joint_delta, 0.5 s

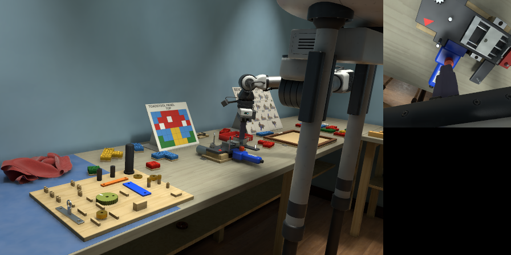R joints 92 96 -92 140 -88 84 4, 528 -113 108, 0 0 -100, 70 -71 0, 0. Torso joints 610. Base. Camera -254 925 397, 71 -68 -20, -68 -73 7

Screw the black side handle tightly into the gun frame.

R323531564492568518574544 T501 B500500500
